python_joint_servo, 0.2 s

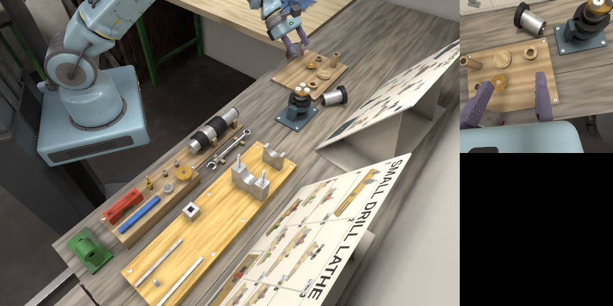R joints 5 48 25 93 119 -78 147, 676 -18 122, 35 -68 -65, -86 -51 6, 65. Torso joints 495. Base. Camera 254 -739 636, 17 60 -78, 95 -30 -2
arm.servo_j([0.082, 0.842, 0.445, 1.621, 2.077, -1.358, 2.559])
arm.gripper.move(0.065)
torso.move(0.495)
base.move(0.000, 0.000, 0.000)

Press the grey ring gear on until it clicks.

arm.servo_j([-0.067, 0.930, 0.386, 1.477, 2.193, -1.517, 2.645])
